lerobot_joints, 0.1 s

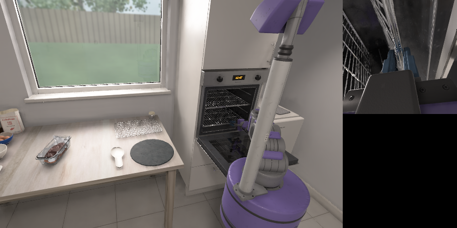R joints 22 31 12 10 101 19 -39, 781 -345 864, 94 19 -29, -29 0 -96, 17. Torso joints 115. Base. Camera -491 629 1649, 86 -28 -43, -29 -96 4
{"j1.pos": 22.2, "j2.pos": 31.5, "j3.pos": 12.4, "j4.pos": 10.0, "j5.pos": 101.1, "j6.pos": 19.1, "j7.pos": -39.0, "grip.pos": 18, "t1.pos": 114.6, "forward.pos": 0.0, "left.pos": 0.0, "turn_left.pos": 0.0}

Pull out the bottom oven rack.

{"j1.pos": 21.4, "j2.pos": 30.0, "j3.pos": 15.0, "j4.pos": 12.3, "j5.pos": 98.6, "j6.pos": 19.8, "j7.pos": -44.0, "grip.pos": 0, "t1.pos": 114.7, "forward.pos": 0.1, "left.pos": 0.0, "turn_left.pos": 0.0}
